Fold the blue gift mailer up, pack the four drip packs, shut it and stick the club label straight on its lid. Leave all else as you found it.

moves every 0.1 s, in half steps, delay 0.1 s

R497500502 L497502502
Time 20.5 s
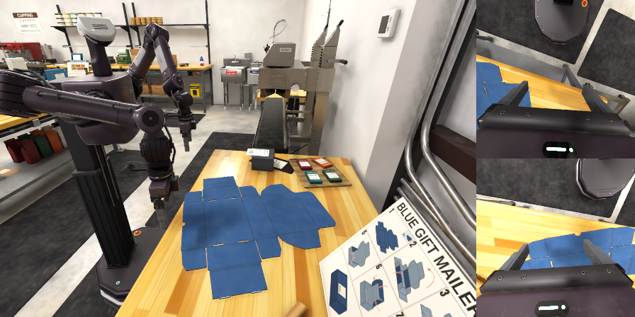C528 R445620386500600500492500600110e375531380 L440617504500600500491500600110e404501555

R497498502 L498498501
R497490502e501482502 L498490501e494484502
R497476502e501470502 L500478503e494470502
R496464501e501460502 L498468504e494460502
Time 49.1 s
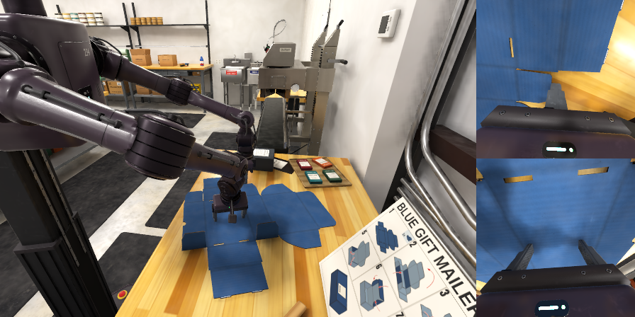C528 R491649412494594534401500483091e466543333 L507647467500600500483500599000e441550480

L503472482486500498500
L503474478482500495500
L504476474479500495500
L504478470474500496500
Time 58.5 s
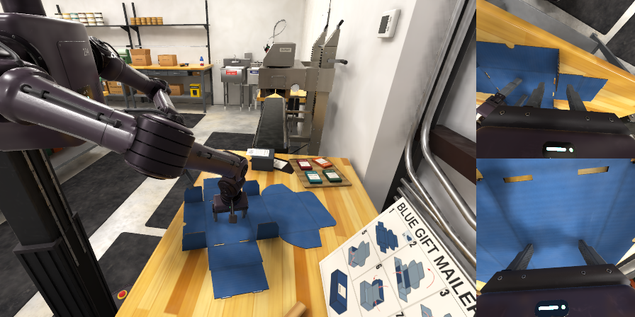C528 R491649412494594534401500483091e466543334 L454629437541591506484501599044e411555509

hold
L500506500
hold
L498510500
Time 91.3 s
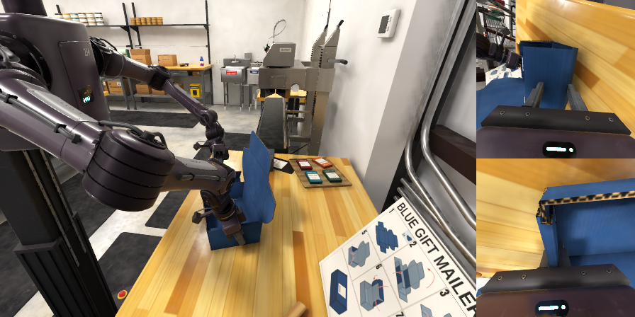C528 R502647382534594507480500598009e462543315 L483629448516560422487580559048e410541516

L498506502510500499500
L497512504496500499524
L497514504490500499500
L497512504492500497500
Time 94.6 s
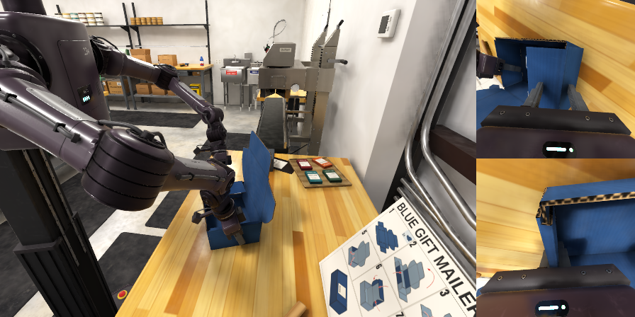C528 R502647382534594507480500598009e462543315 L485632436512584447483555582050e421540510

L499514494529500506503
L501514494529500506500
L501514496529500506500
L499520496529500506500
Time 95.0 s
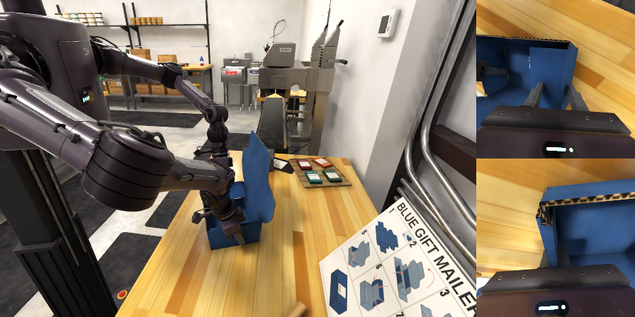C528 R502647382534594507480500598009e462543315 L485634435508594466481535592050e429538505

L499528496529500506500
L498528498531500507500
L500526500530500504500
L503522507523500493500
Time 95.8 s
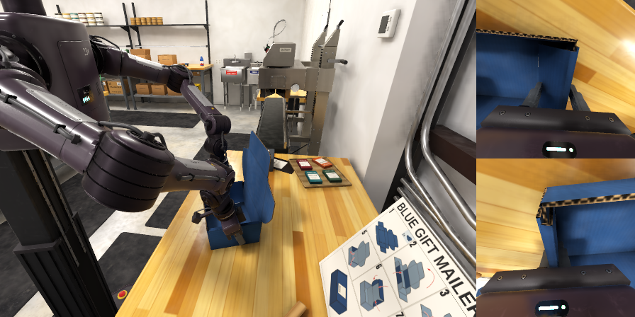C528 R502647382534594507480500598009e462543315 L487642437514599501480502598053e440539490

L510526512505500477483
L508530511505500477500
L506528511505500479500
L503518507
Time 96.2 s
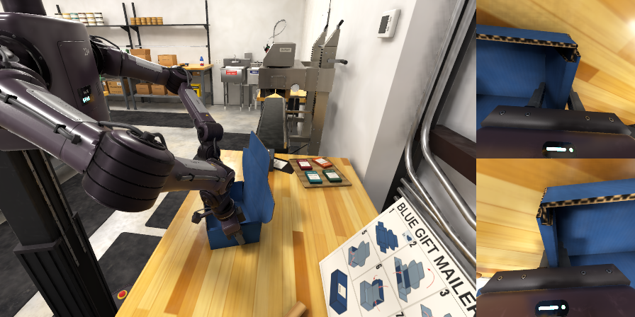C528 R502647382534594507480500598009e462543315 L489647440531595506480500598036e439541492

L499508504501500496500
L499508504500500498464
hold
hold
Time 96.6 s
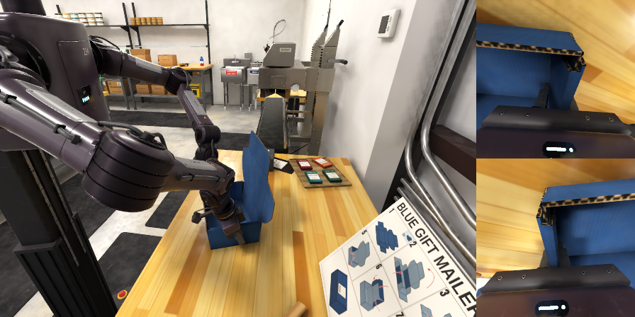C528 R502647383534594507480500598009e462543315 L490648440534594506480501598021e438542492

hold
hold
hold
R500514500 L501516496
R502522498 L501520496
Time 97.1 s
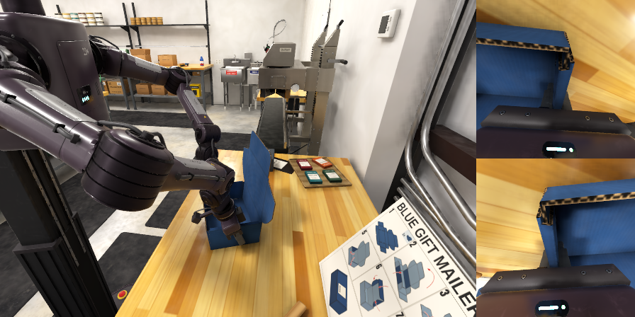C528 R502647382534594507480500598009e462543315 L489647441533594507480500598009e438541493

R502530498500498502500 L501526494
R505536497500498502521 L501530494500498498521
R505538497
hold
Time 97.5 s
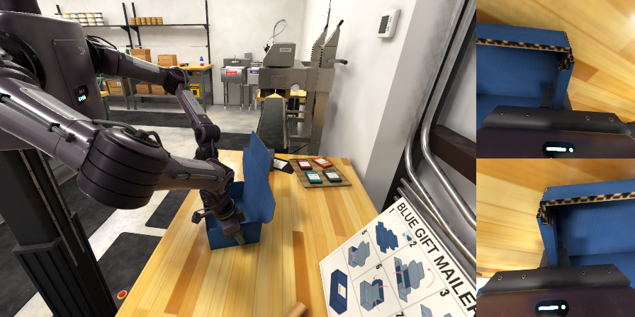C528 R502647382534594507480500598009e462543316 L489647441533594507480500598009e438542491

hold
hold
hold
hold
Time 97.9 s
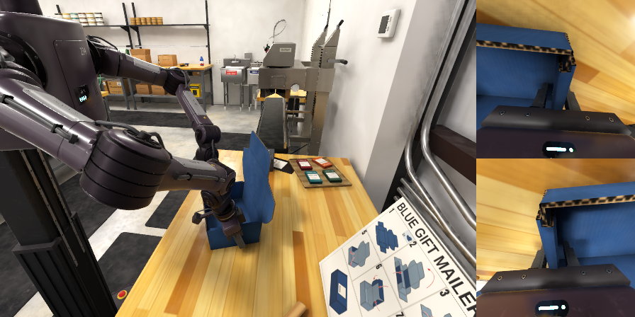C528 R501649383532595507480500598030e462544317 L489648441533594506480501598030e438542492

hold
hold
hold
R509532495 L503530496
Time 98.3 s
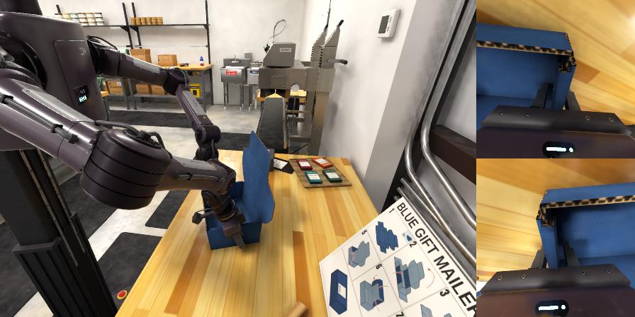C528 R501649383531595507479500598030e462544317 L489648441533594506480501598030e438542492

R509538495 L503534496
L503534496
R509538495
hold
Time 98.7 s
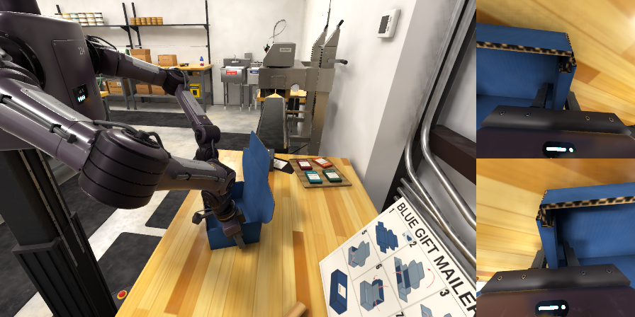C528 R501649383531595507479500598030e462544317 L489648441533594505480501598030e438543491

hold
hold
hold
hold
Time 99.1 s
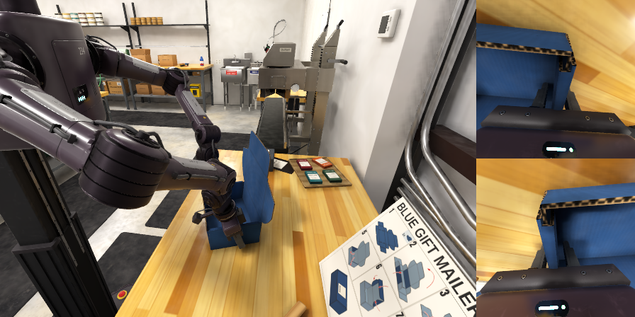C528 R501649383531595507479500598030e462544317 L489648440532594505480501598030e438543491

hold
hold
hold
hold
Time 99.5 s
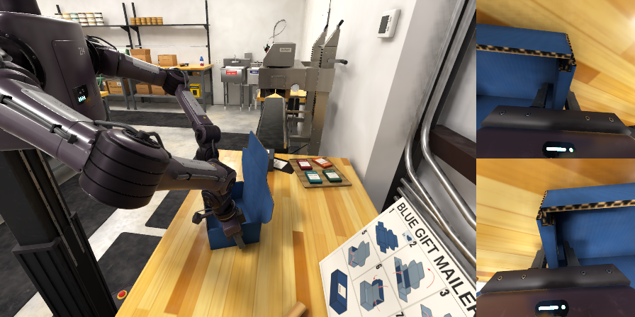C528 R501649383531595507479500598030e462544317 L489648440532595505480501598030e438543491

hold
R508500497501500494506 L502514500
R508462499e504468476 L502496502503500494470e501482510
R508422503501502492500e506452473 L504494503
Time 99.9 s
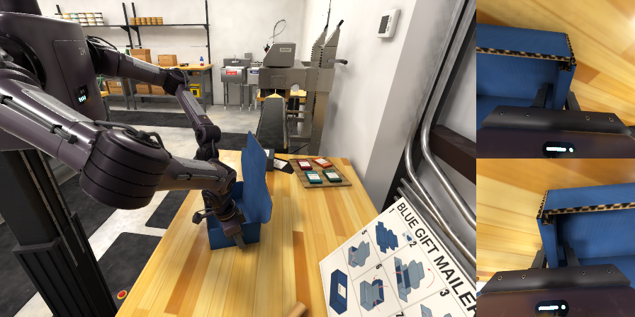C528 R501648382530595507479500598030e462544316 L489648440532595505480501598030e438543492

R498398502e504448470 L498496500
R490396499e504448474
R486404496e503452480 L494500499500502498500
R464436481499502506500e496462473 L514502498500512500500
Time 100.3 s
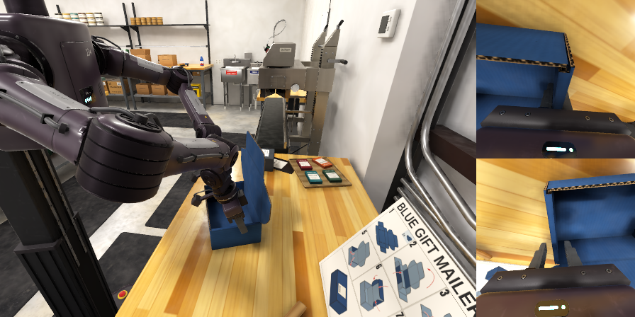C528 R502629382533594507480500598036e463535310 L490647441534594507480500598009e438541493

R437470462498502516500e488472470 L533502497500524500500
R422486454495502518500 L537502495500530500500
R418486453495502518497 L535502495500530500500
R414484453497502520500 L531502494500530500500
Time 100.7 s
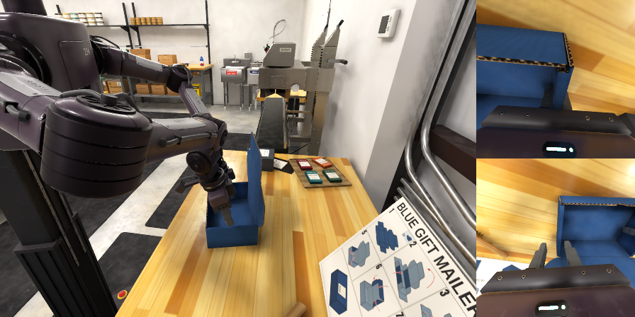C528 R490619376525597505481500598036e460529303 L495647440535594502495500600009e439539492

R414484453497504520500 L531502493498530500500
R416486455495504519500e479478465 L532502491500530500500
R416486455495502519500e481466467 L534502489500530500500
R418484453495502518500e480456471 L532504489498528500500
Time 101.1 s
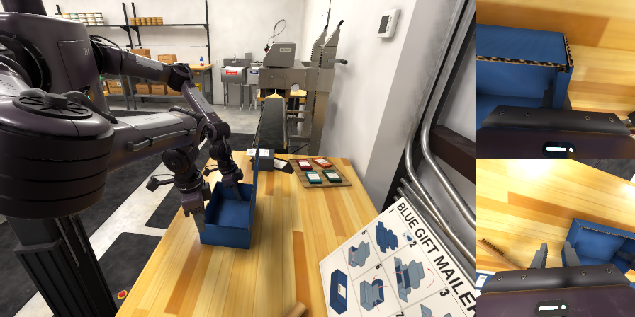C528 R472614365511599502483499599033e454527294 L503647439534594494519500598009e441537490

R421486458497502518500e476460470 L528502488498526500527
R451492475498502512500e485474482 L515500492500516500500
R481500491499502504497
hold
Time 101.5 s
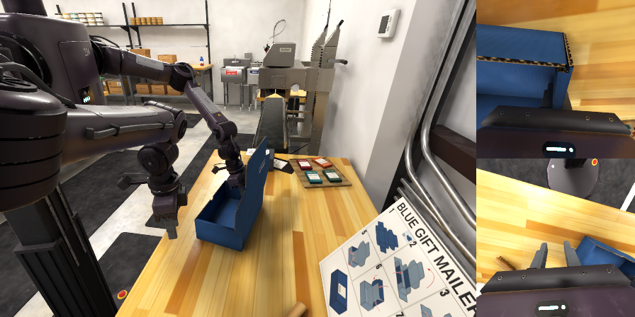C528 R457611357500600501484499599033e449520288 L509647436532594487536500593014e444537486

L499504504
R500502502
hold
hold
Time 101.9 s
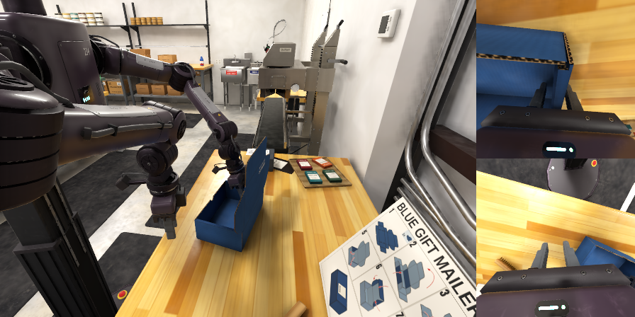C528 R457611357500600500485499599030e449520288 L509647436532594487536500593036e444537486

hold
hold
hold
L497504504
L497504506
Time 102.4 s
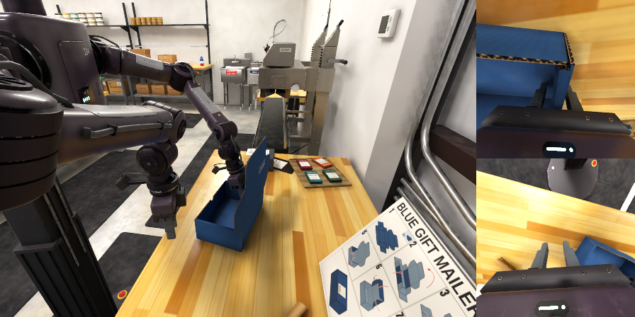C528 R457611357500600501485499599030e449520288 L509647436532594487536500593036e444537486

hold
hold
hold
L500456498
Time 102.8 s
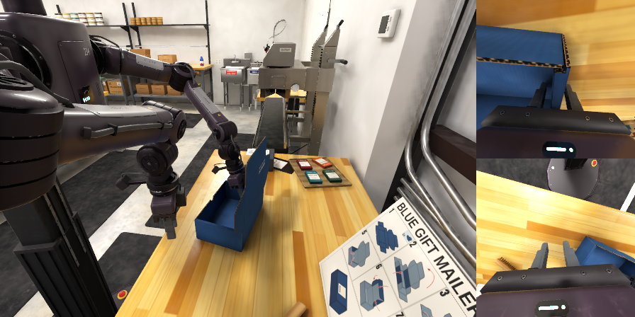C528 R457611357500600500485500599030e449520288 L509647437532594487536500593036e443537486

L503410496e500436530
L502392500e500426530
L493398507500500500505e493430531
L468422540501500504500
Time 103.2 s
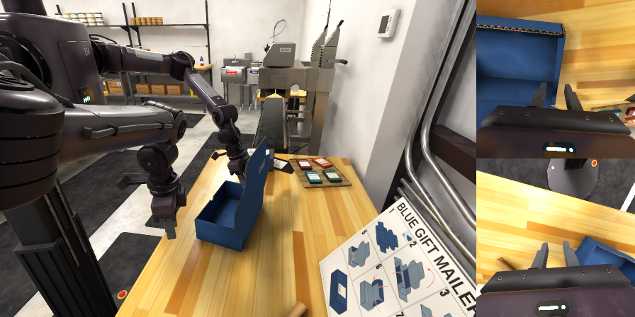C528 R457611357500600501485499599030e449520288 L510629437533594487536500593036e443527491

L441448574504500511511
L425468594504500513500
L420480601504500513514e433466567
L418484603504500513500e430466562
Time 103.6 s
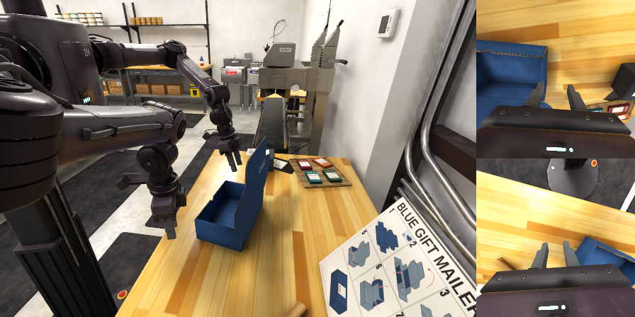C528 R457611357500600501485499599030e449520288 L497617453526596490536500593052e434518505

L418484601504500513505e425468558
L419484599506500513500
L419482599506500513506
L418484601506500513500
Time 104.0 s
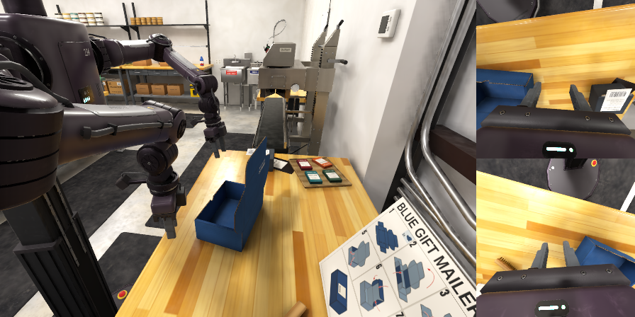C528 R457611357500600500485500599030e449520288 L479613475517598493536500593063e417512518

L418484603504500513505
L418484601504500513500
L418482601506500513506
L419482599506500515500
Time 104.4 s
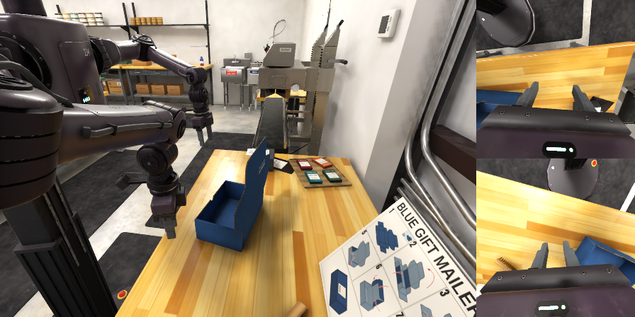C528 R457611357500600500485500599030e449520288 L461608497508600496536500593074e395512526

L426484592506500513500
L453490556
L483498520501500504500
hold
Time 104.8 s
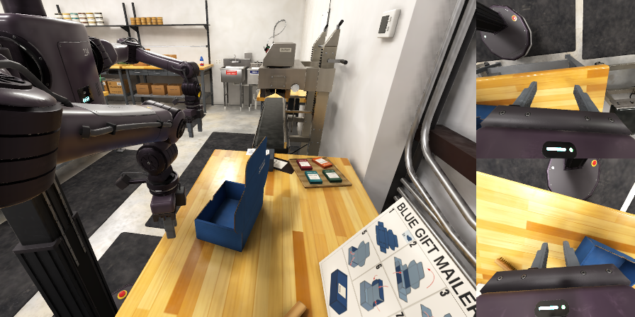C528 R457611357500600500485500599030e449520288 L448605513502600499536500593074e379515528

hold
hold
hold
L494500497
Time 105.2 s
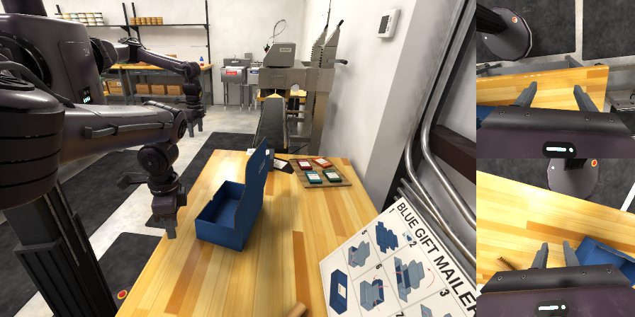C528 R457611357500600500485500599030e449520288 L449605513500600499536501593074e380515528

hold
hold
hold
hold
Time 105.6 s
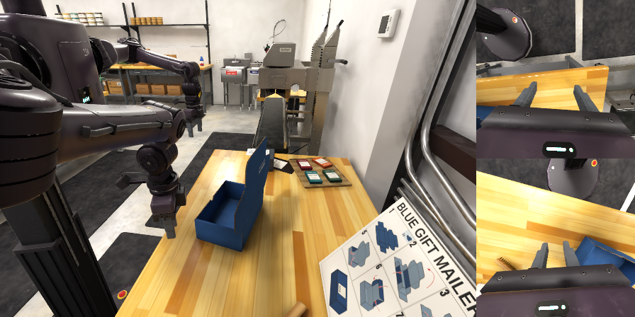C528 R457611357500600500485500599030e449520288 L448605513500600499536501593074e380515528

B499503496
L498500498 B498509488
B497515479
B497521470
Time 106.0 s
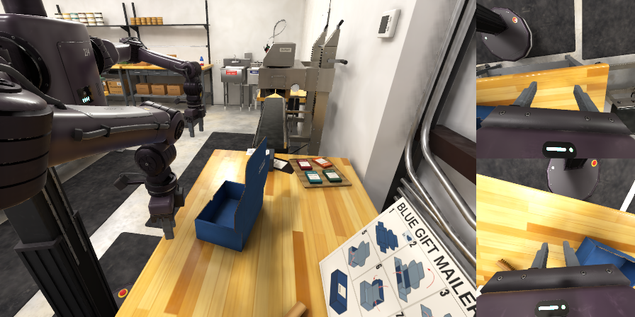C528 R455611357500600501487499599030e447520288 L451605512500600499539500592074e381515529

B496527462
B495533455
B494537448
B494541441
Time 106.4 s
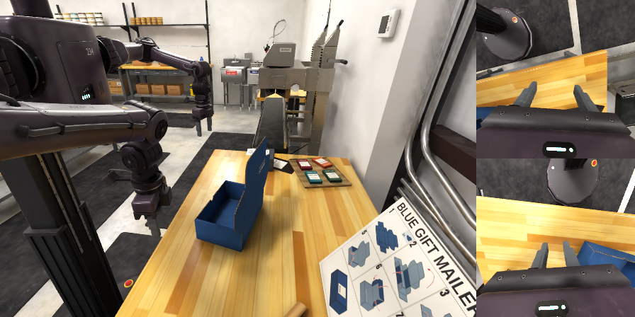C528 R446611359500600501500499600030e431520291 L461605514500600499550501587074e393515538

B494545436
B493549431
B493552426
B493555423
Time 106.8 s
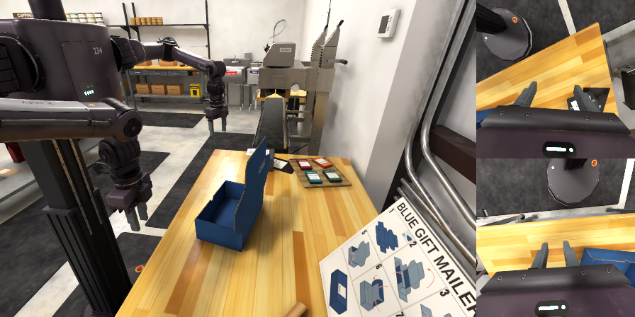C528 R432611365500600501520499598030e405520301 L478605513500600499566501575074e416515551

B493556422
B493557420
B494557419
B494556420
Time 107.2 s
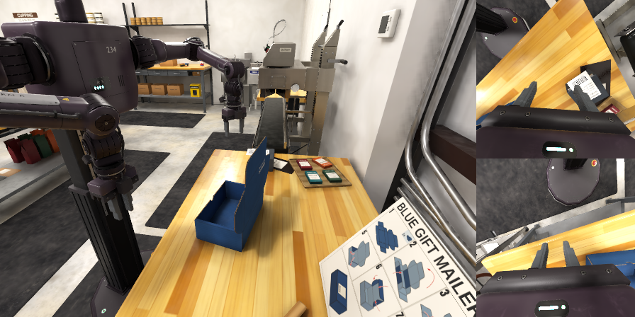C528 R417611376500600500543500590030e376520320 L498605509500600499583501556074e446515559

B493555422
B493554424
B493551428
B494547433
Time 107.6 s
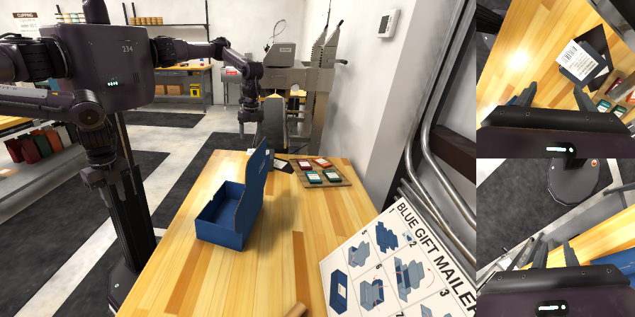C528 R406611389500600500564500577030e352520345 L517605499500600499594501535074e479515560

B494544437
B494540443
B494535450
B495530457
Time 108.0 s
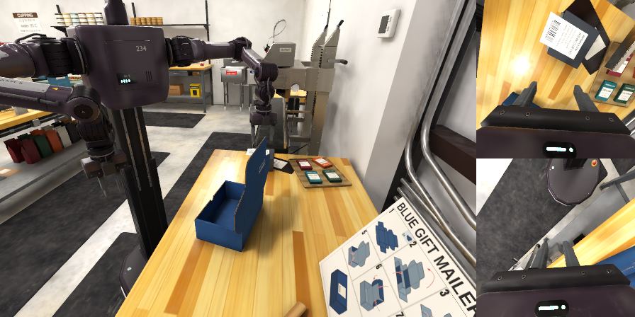C528 R400611401500600500577500564030e337520369 L529605488499600499599501517074e504515555

B496525465
B497519474
B498513482
B499506490
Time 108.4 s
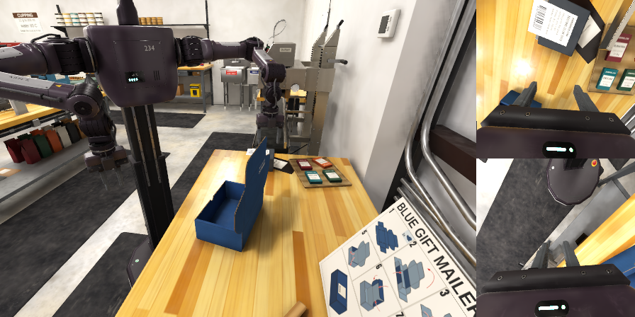C528 R397611408500600500583500556030e331520384 L534605482499600499600501507074e518515550

hold
hold
hold
hold
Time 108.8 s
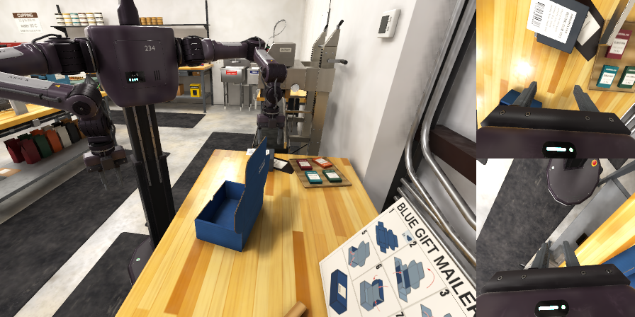C528 R396611408500600500583500555030e330520386 L534605481499600499600501506074e520515549

hold
hold
hold
hold
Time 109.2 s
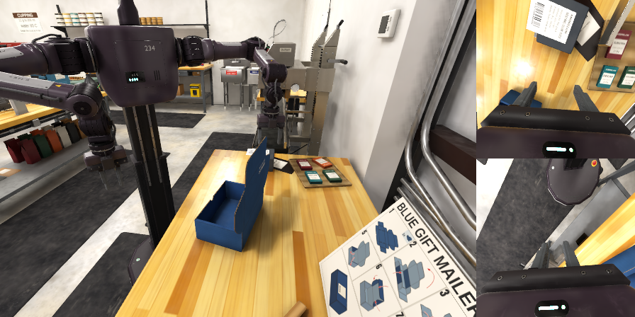C528 R397611408500600500583500555030e331520386 L535605481499600499600501506074e519515550

hold
R497506501 L497504501
R497518501e500510500 L497518501e501514498
R497536501e498528499 L497534501e501532498
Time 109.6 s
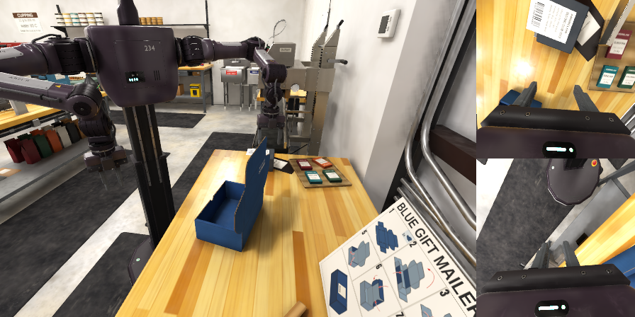C528 R397612408500600500583500555030e331520386 L534606481499600499600501506074e519515550

R497548501e500540500 L499546502e501544498
R499554502e500542500 L499554502e501544498
R499552502e500540500 L497552501e502540497
R497546501e500534500 L497544501e502536497
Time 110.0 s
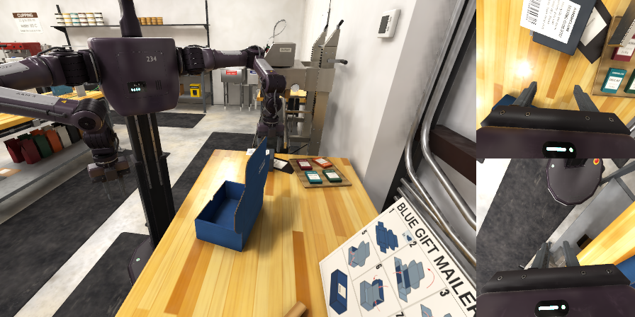C528 R397622408500600500583500555030e331530386 L534617481499600499600501506074e520524549

R497540501e500530500 L497538501e501534498
R497532501e498526499 L497532501e500534500
R499520502e497520501 L497520501e499530502
hold
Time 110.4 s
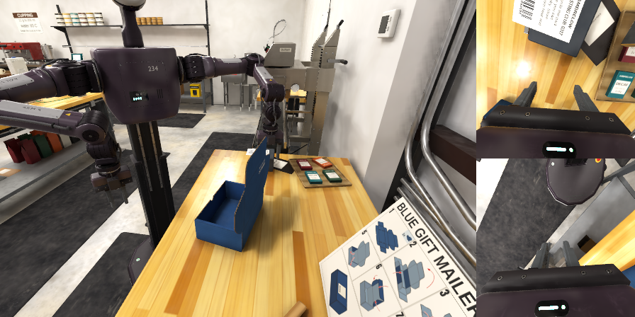C528 R397630408500600500583500555030e331538386 L534624481499600499600501506074e520532549

hold
hold
L497502501
hold
L527498499500502500500
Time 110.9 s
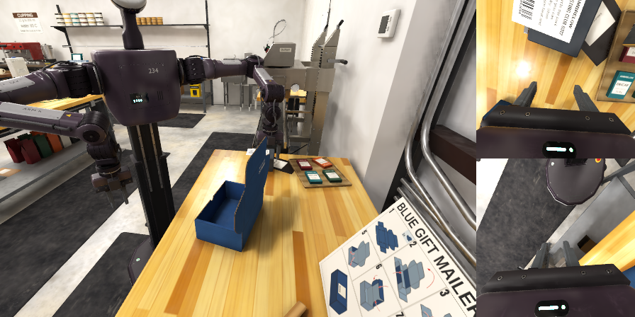C528 R397630408500600500583500555030e331540386 L534624481499600499600501506074e519534550

L577494495500506500500
L611490494501510498500
L623490492501510498500
L624494493501508498500
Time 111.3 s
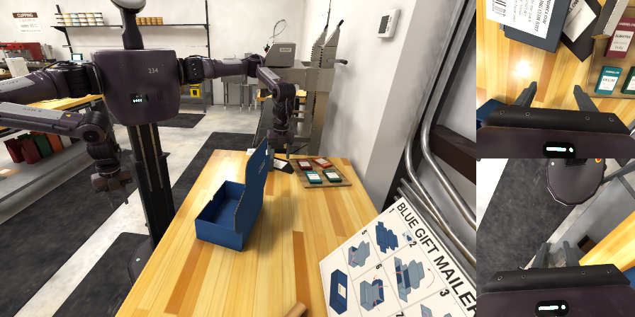C528 R397630408500600500583500555030e331540386 L549623480500600500600500502074e522533544

L621500493501506498500e518482414
L609508495e515488404
L594518495499496497500e509500406
L580528498499492497500e502516401
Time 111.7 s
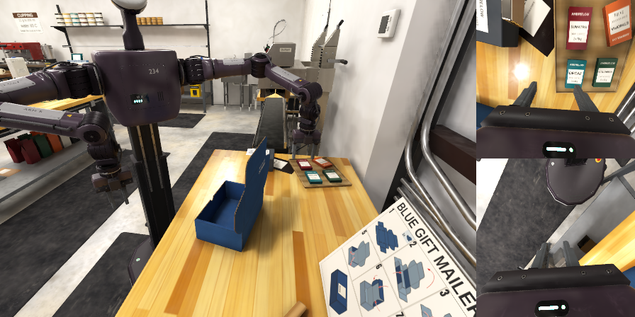C528 R397630408500600500583500555030e331540386 L576623479499600500600501497074e526531527

Re499492497 L556522498e499520421
R497504501 L522514500e497508460
hold
hold
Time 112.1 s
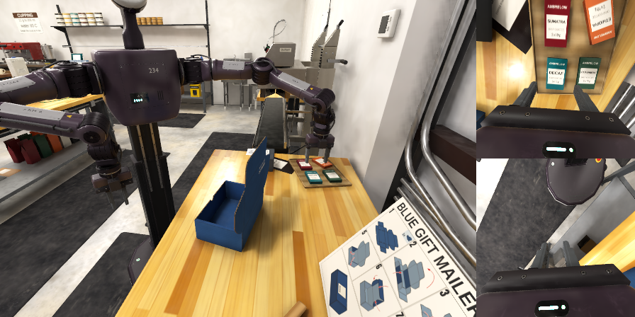C528 R397630408500600500583500555030e331540386 L589627478500600500600500501074e526535512

L496500502
hold
L497510501
L496540499
